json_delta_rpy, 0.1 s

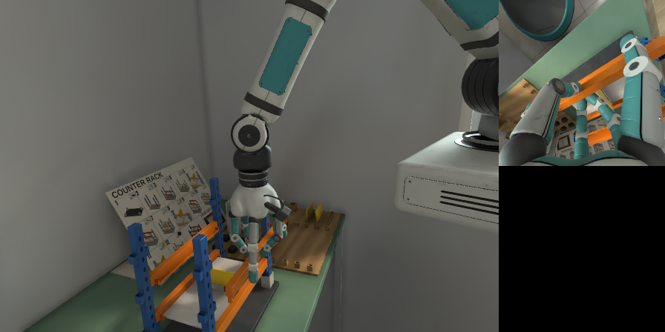R 410 277 1020, 0 0 -100, 93 37 0, 10, tips 0 -13 146, 89 -29 145, 8 11 146, -8 11 146, -89 -29 145. Base. Camera -13 699 1368, 69 -67 -26, -71 -71 -5

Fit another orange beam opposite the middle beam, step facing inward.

{"arm": {"position": {"x": 1.1, "y": 1.9, "z": 0.0}, "grip": 0.00}}
